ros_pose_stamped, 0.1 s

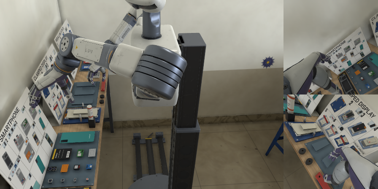R 355 -407 83, 2 0 -100, 90 43 2, 51, tips 15 14 124, 24 79 125, 6 80 125, -10 40 66, -21 39 60. L 390 260 399, 0 0 -100, -100 0 0, 96, tips 15 12 123, 21 -106 124, 4 -106 125, -13 -107 122, -28 -104 102. Base. Camera 104 1003 902, -1 -84 -55, -100 2 -2
right_pose: {position: {x: 0.3550, y: -0.4072, z: 0.0828}, orientation: {x: 0.533, y: 0.846, z: 0.006, w: 0.005}}
right_gripper: {position: 0.0508}
right_thumb: {thumb_x: 0.0155, thumb_y: 0.0137, thumb_z: 0.1239}
right_index: {index_x: 0.0240, index_y: 0.0795, index_z: 0.1252}
right_middle: {middle_x: 0.0061, middle_y: 0.0796, middle_z: 0.1254}
right_ring: {ring_x: -0.0097, ring_y: 0.0400, ring_z: 0.0659}
right_little: {little_x: -0.0210, little_y: 0.0394, little_z: 0.0599}
left_pose: {position: {x: 0.3900, y: 0.2602, z: 0.3994}, orientation: {x: 0.707, y: -0.707, z: 0.000, w: 0.001}}
left_gripper: {position: 0.0960}
left_thumb: {thumb_x: 0.0151, thumb_y: 0.0120, thumb_z: 0.1231}
left_index: {index_x: 0.0211, index_y: -0.1057, index_z: 0.1242}
left_middle: {middle_x: 0.0040, middle_y: -0.1062, middle_z: 0.1253}
left_ring: {ring_x: -0.0125, ring_y: -0.1069, ring_z: 0.1215}
left_little: {little_x: -0.0281, little_y: -0.1044, little_z: 0.1022}
base: {forward: 0.0000, left: 0.0000, turn_left: 0.000}

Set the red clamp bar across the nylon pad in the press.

right_pose: {position: {x: 0.3440, y: -0.4472, z: 0.0789}, orientation: {x: 0.607, y: 0.794, z: 0.002, w: 0.002}}
right_gripper: {position: 0.0512}
right_thumb: {thumb_x: 0.0156, thumb_y: 0.0133, thumb_z: 0.1240}
right_index: {index_x: 0.0240, index_y: 0.0802, index_z: 0.1252}
right_middle: {middle_x: 0.0061, middle_y: 0.0800, middle_z: 0.1254}
right_ring: {ring_x: -0.0098, ring_y: 0.0399, ring_z: 0.0658}
right_little: {little_x: -0.0208, little_y: 0.0395, little_z: 0.0600}
left_pose: {position: {x: 0.3900, y: 0.2601, z: 0.3996}, orientation: {x: 0.707, y: -0.707, z: 0.000, w: 0.000}}
base: {forward: 0.0000, left: 0.0001, turn_left: 0.000}
